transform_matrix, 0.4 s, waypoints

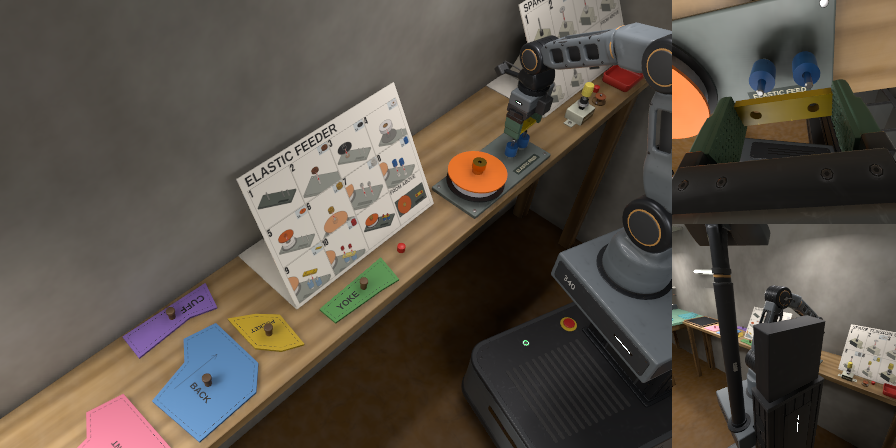R 91 -400 904, 0 1 -100, -94 -33 0, 77. Base. Camera 994 497 1906, -28 -60 -75, -91 42 0
matrix: 0.328 -0.945 0.001 0.091 -0.945 -0.328 0.006 -0.400 -0.005 -0.003 -1.000 0.904; gripper: 0.077
base: 0.000 0.000 0.000

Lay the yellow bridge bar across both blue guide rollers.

matrix: 0.326 -0.945 0.004 0.091 -0.945 -0.326 0.004 -0.399 -0.003 -0.005 -1.000 0.899; gripper: 0.067
